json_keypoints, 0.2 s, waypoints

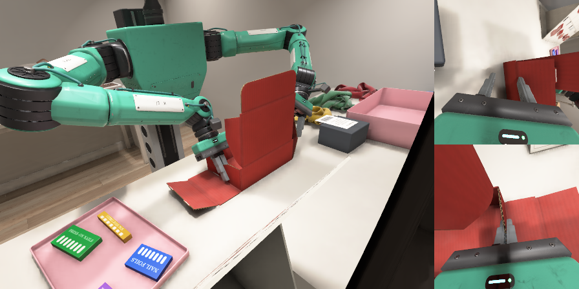R 540 -121 803, 56 -3 -83, -5 -100 0, 2. L 571 166 853, 29 -67 -68, -30 -74 60, 50. Base. Camera 940 -463 1184, -69 55 -46, 66 75 -9
{"right": {"points": [473.0, -117.5, 902.3, 540.3, -109.7, 802.7, 539.2, -132.1, 802.7]}, "left": {"points": [536.1, 246.9, 934.7, 559.9, 140.2, 874.0, 581.3, 191.9, 831.9]}, "base": [0.0, 0.0, 0.000]}

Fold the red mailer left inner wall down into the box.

{"right": {"points": [471.3, -119.1, 888.3, 541.2, -113.1, 790.4, 540.2, -133.1, 790.5]}, "left": {"points": [528.5, 209.0, 942.2, 551.5, 101.3, 883.1, 573.0, 152.2, 840.1]}, "base": [0.0, -0.1, 0.000]}
